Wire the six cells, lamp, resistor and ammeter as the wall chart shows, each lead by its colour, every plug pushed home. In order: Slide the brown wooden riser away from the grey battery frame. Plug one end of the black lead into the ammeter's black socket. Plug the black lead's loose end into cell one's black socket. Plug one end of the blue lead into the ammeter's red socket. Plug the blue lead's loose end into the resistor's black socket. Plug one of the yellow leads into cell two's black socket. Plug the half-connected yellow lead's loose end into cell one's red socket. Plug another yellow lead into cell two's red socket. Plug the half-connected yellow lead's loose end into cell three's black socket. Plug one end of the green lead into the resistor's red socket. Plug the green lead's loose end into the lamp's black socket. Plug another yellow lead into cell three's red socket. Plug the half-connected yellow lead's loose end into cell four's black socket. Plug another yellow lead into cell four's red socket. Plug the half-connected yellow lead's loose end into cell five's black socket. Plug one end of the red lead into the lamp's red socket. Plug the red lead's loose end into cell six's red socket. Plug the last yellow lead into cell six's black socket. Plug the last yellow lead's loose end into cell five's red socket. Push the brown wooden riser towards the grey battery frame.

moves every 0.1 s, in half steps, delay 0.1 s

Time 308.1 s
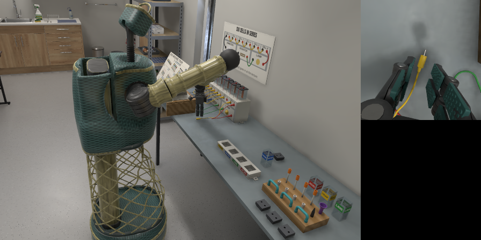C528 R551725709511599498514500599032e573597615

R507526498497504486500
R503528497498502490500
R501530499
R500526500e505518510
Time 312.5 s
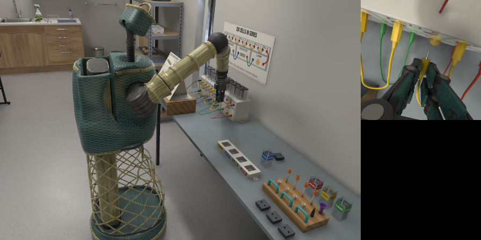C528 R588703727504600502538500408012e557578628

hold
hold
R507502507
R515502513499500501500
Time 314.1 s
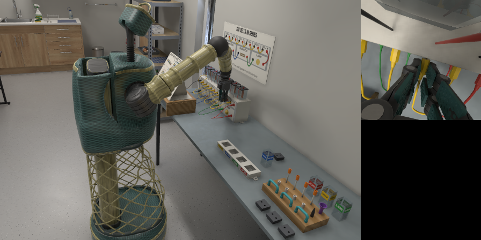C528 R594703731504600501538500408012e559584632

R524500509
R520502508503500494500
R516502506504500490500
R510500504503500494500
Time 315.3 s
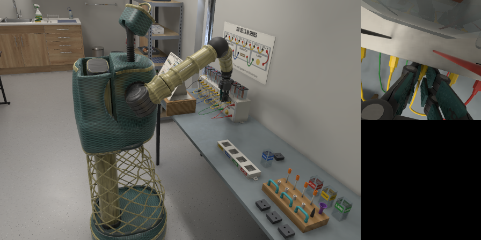C528 R596703731504600501538500408012e559585632

R500500500
R499496501e504502496
R494480497
R491462495500500500504
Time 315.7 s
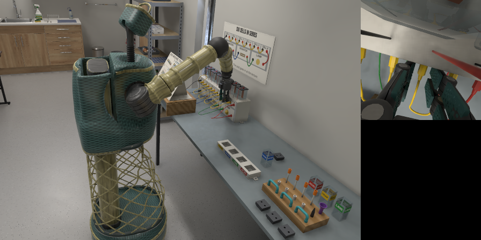C528 R596703732504600501538500408028e559585632

R490446496
R490436499
R494418500e488464478
R497402497499500501500
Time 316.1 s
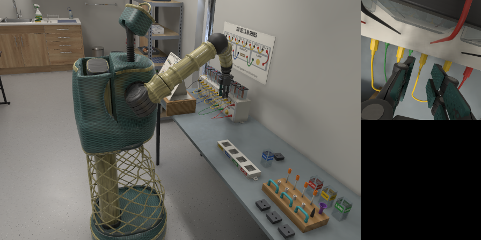C528 R594692731504600501538500408032e557578629

R500390497
R497386500499500501500e479460478
R494386500e482464478
R499388499500500503500
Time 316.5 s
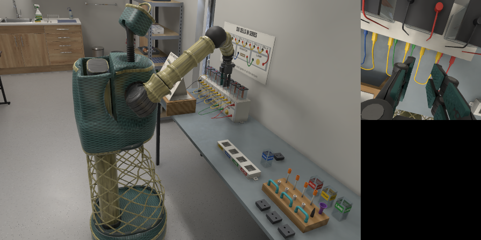C528 R593668731503600501538500408032e553569623

R499388499499500504500
R497388497e478470491
R494388500e478472491
R494392497e478474494
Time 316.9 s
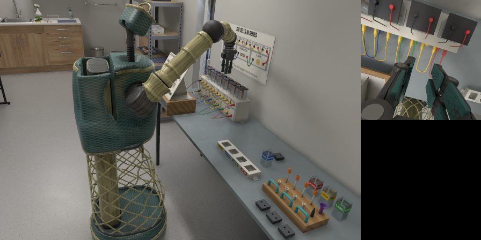C528 R593643730501600500538500408032e548561620

R493406496499500501500e479478497
R490422496e483482498
R487450496
R486474495
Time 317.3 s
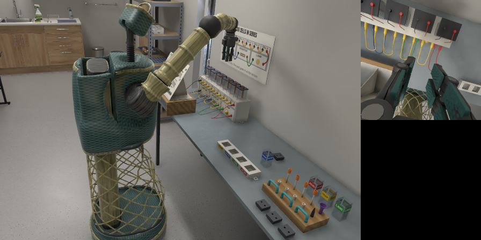C528 R591622729501600500538500408032e543556618

R490490496
hold
hold
hold
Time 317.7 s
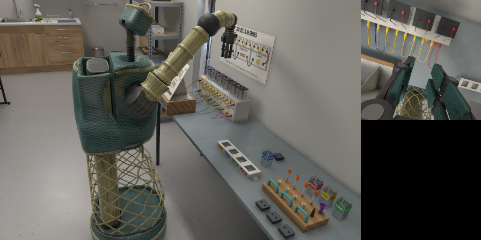C528 R589618729501600500538500408032e542554617

hold
B500500502
B499500511
B497500523
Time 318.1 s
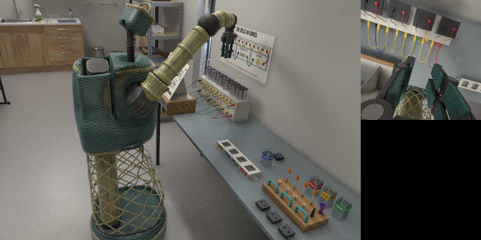C528 R588618729501600500539500408032e542554618

R496500504 B495500536
B494500547
R497500503 B493500556
R499500501 B492500563
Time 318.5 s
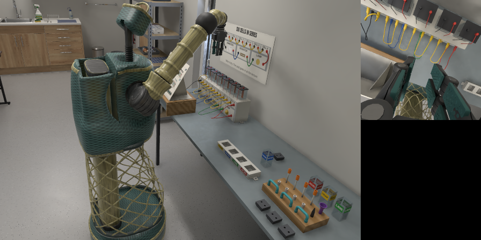C528 R572618748501600500549500413032e540554629

R499500501 B491499569
R496498502 B491499573
B491499575
B490499575
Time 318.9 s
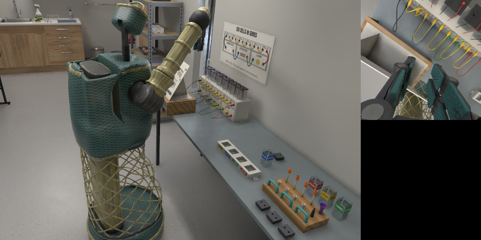C528 R537618774501600500567499426032e532554651

B490499572
B492499567
B493499561
B493500553
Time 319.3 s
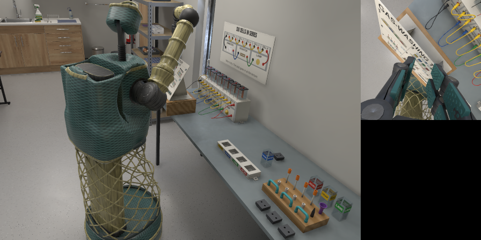C528 R497618793501600500582499442032e518554672

B494500544
R503498497 B496500533
B497500521
B499500509
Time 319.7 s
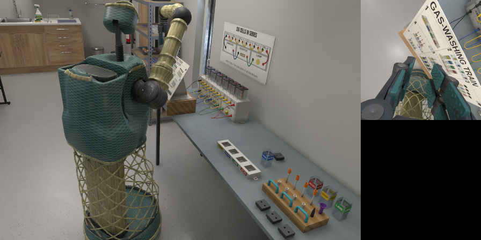C528 R474618799501600500588499452032e508554683

R504500498
hold
hold
hold
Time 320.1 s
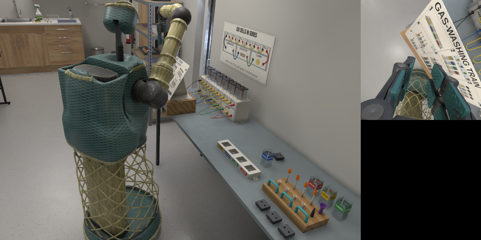C528 R473618800501600500588499453032e507554684

R496500478500504500540
R494506454500510500540
R489520438500518500540
R481542434500522500540
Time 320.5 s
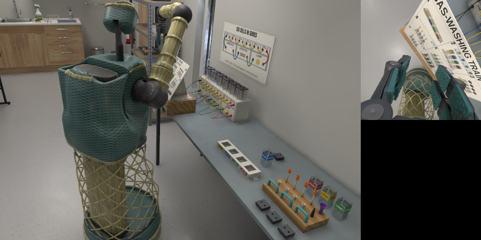C528 R472620793501600500586500448060e508551680

R475568442500524500529e504476469
R469586450499526501500e499486483
R470598459499528501500e487494496
R469600466499526501500e478498507
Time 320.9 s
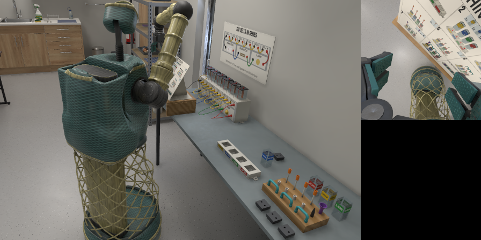C528 R466636781501600500574500433100e509545672

R466602472499524501500e474504517
R468602476500524500500e471508523
R469606477500524500500
R471604476500524500500
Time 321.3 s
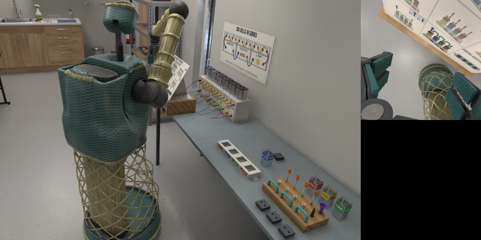C528 R459659775500600500559500420100e503545675

R471604476500524500500
R469604477500522500500e462522536
R474604481499520501500
R484602485499518501500
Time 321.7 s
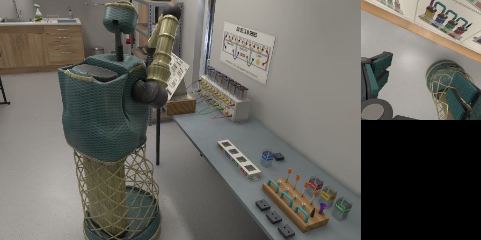C528 R453683769501600500544500410100e493549683

R492592490501514501500
R498582493503508500500e498538538
R506578500e522548541
R513576504500502500500e515548540
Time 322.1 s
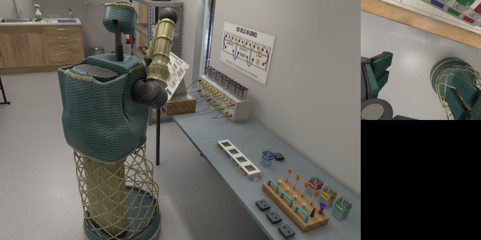C528 R451703767500600500536500407100e488557692

R513564504
R506548503
R503526500
hold
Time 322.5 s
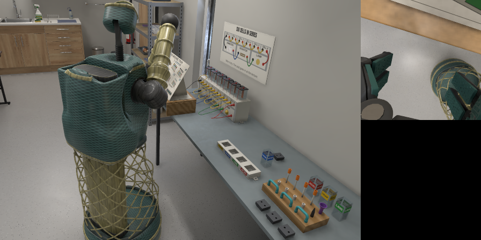C528 R454716768500600500535500406100e490566699

hold
R500498500
hold
hold
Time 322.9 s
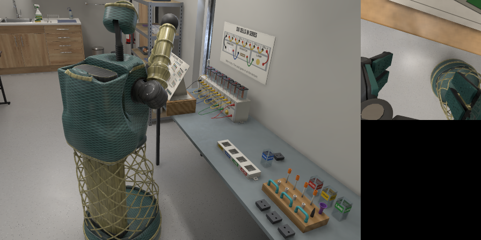C528 R454717768500600500535500407100e489566700

R499500501
hold
hold
hold
R516500504
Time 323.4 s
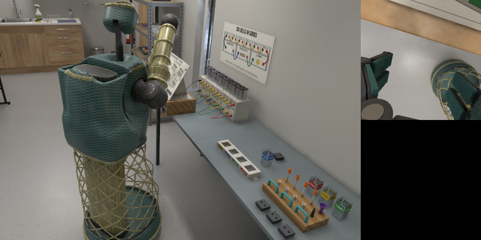C528 R454717769500600500535500407100e489566700

R532500510
R532500510
R526500507
R520498508
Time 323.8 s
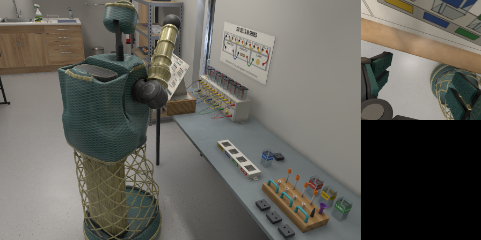C528 R460717770500600500536500407100e493567700

R520498508
R530500511
R540500515500498500500e537512501
R550500519
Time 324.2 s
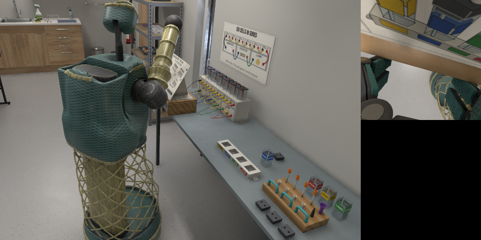C528 R465717772500600500536500407100e496568700

R553502519
R552500517
R552500517
R553500519
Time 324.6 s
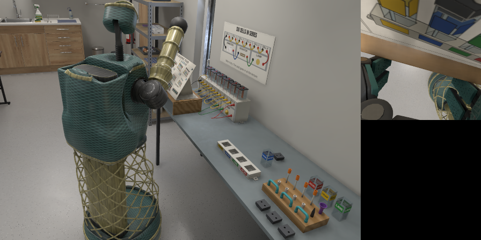C528 R475717776500600500536500407100e504570700

R553500519500498500500
R549500518
R540500515e535514497
R524500509e527512497
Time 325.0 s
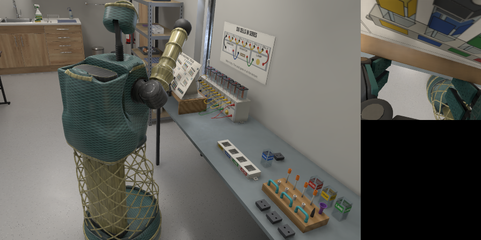C528 R485717780500600500537500407100e510573699

Re511504497
hold
hold
R487492496501500501512
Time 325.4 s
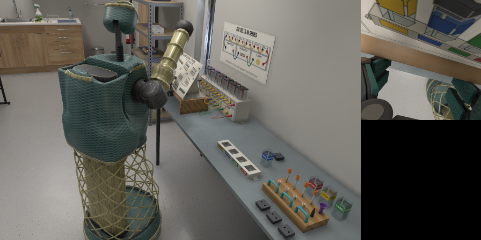C528 R487717780500600500537500407100e513574699

R470484489
R454472482
R445458480
R451442482
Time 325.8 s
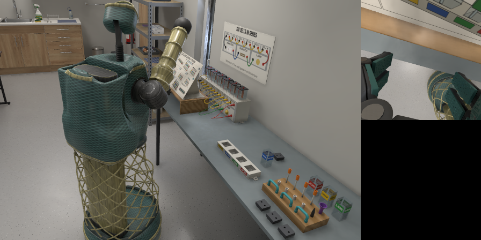C528 R480712778500600501537501407100e509570697

R464428486
R474422487e497458465
R478426491e504464466
R484442494
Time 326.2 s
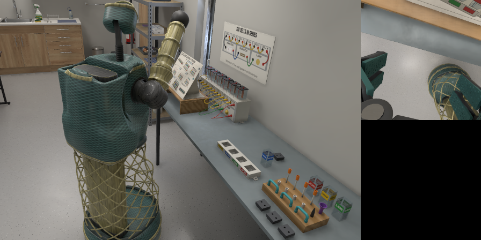C528 R472696774500600501537501407112e505560691

R488460495
R491480498
hold
hold
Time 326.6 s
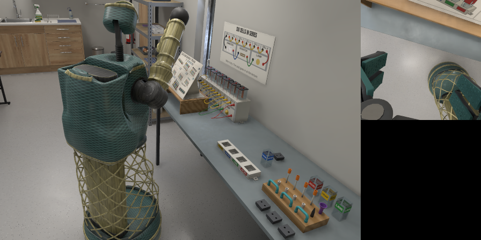C528 R470689774500600501537501407112e504555686

hold
hold
hold
hold
